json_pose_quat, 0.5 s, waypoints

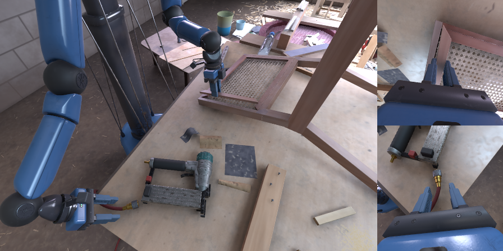R 323 -569 46, 43 47 -77, 74 -68 0, 44. L 407 29 88, 19 -4 -98, 6 100 -3, 20. Camera 629 -611 647, -33 56 -76, 88 47 -3
{"right": {"position": [0.323, -0.569, 0.046], "rotation": [0.137, -0.860, -0.378, -0.313], "gripper": 0.044}, "left": {"position": [0.407, 0.029, 0.088], "rotation": [0.098, 0.031, 0.995, -0.016], "gripper": 0.020}}

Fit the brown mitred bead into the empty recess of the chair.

{"right": {"position": [0.324, -0.569, 0.046]}, "left": {"position": [0.404, 0.027, 0.083], "rotation": [0.099, 0.073, 0.992, -0.011], "gripper": 0.000}}
